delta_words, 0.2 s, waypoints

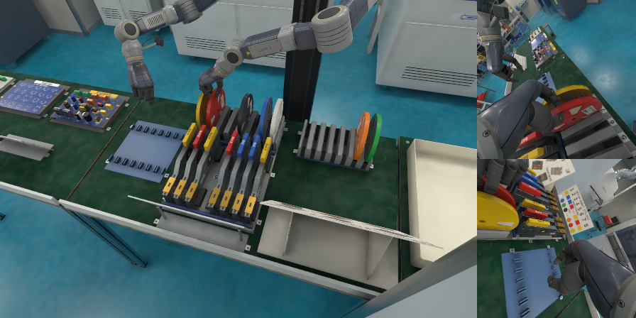R -384 704 813, -16 98 -8, 46 0 -89, 16, tips 15 25 124, 15 68 125, 6 43 74, -10 40 66, -21 39 59. L -146 729 856, 0 100 0, 95 0 -30, 9, tips 15 -34 124, 23 -58 125, 6 -58 125, -10 -43 56, -22 -42 51. Base. Camera 1716, -5 80 59, 100 7 0

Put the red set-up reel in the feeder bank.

R right 0 close 1t500500500i500499500m500500500r500500499l500500500 L right 1 down 3 tipaway 0 close 9t502487496i499507498m499506498r500500500l500500500 B500500500
